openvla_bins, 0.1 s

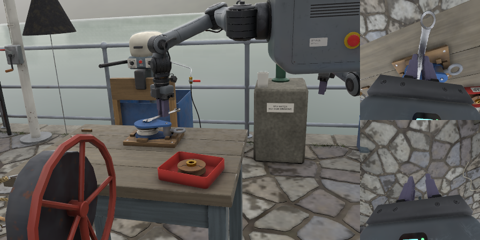R 726 -151 1774, 6 87 50, 51 -45 73, 30. L -71 -28 1479, 4 95 31, 71 19 -68, 16. Base. Camera 507, -6 -95 -30

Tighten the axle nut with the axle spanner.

128 128 128 128 128 128 82 132 129 124 128 141 133 0 128 128 128
